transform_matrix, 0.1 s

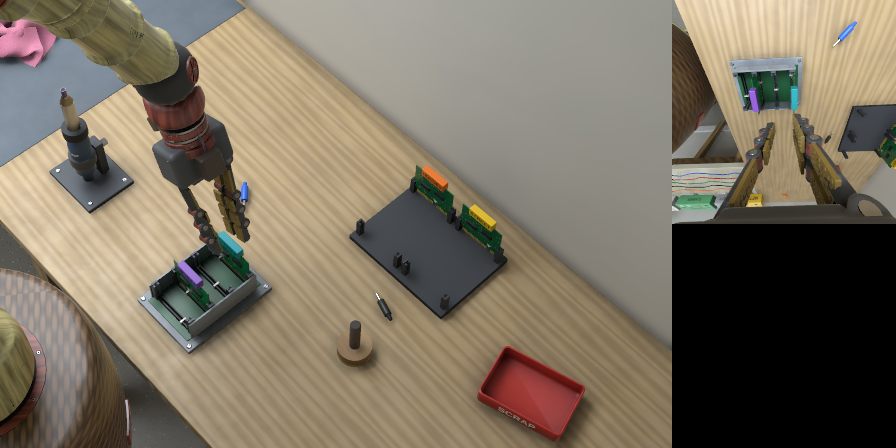R 360 210 156, 18 -27 -95, 82 57 -1, 29. Camera 383 -668 1483, 9 55 -83, 99 -14 1
matrix: -0.544 0.820 0.178 0.360 0.773 0.573 -0.274 0.210 -0.326 -0.011 -0.945 0.156; gripper: 0.029

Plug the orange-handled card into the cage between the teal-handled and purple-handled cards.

matrix: -0.543 0.819 0.188 0.413 0.768 0.574 -0.282 0.227 -0.339 -0.008 -0.941 0.159; gripper: 0.036
